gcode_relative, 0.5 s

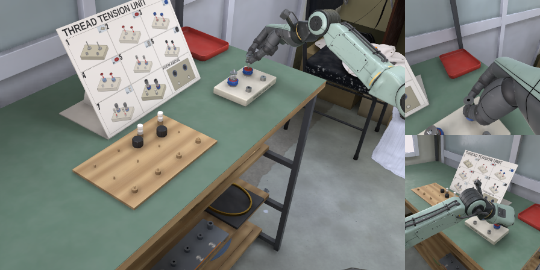R 672 -91 92, 46 44 -77, 69 -72 0, 5, tips 19 39 149, 21 74 151, 8 52 81, -13 50 72. Camera 4 1029 721, 48 -64 -59, -77 -63 6

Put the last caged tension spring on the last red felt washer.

G91 G1 X0.0 Y-0.3 Z-10.6 A0.0 B0.0 C0.0 S0.0
M100 (thumb) 0.7 1.0 0.0
M100 (index) 0.6 -0.3 -0.9
M100 (middle) 0.0 0.9 -0.6
